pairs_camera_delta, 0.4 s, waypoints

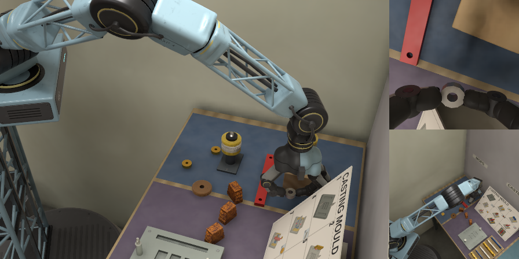R 254 171 1230, 1 76 64, 100 1 -2, 24, tips 0 -27 158, 30 107 170, 0 21 159, -30 107 170. Camera 1842, -1 -77 -64

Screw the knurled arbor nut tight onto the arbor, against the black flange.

position x=-4 y=-84 z=-65 rotation rx=-0.2 ry=-3.2 rz=-2.2 grip=-14 thumb thumb_x=+0 thumb_y=+8 thumb_z=-4 index index_x=+0 index_y=-10 index_z=+6 middle middle_x=+0 middle_y=-13 middle_z=-6 ring ring_x=+0 ring_y=-10 ring_z=+6
